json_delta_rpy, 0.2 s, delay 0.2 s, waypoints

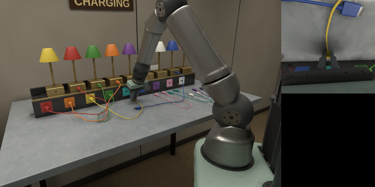R 472 -359 19, 32 -27 -91, 64 77 0, 12. Base. Camera 177 584 377, 24 -92 -32, -97 -25 -3

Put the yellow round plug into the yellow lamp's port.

{"arm": {"position": {"x": 0.2, "y": 0.4, "z": 7.4}, "grip": 0.00}}
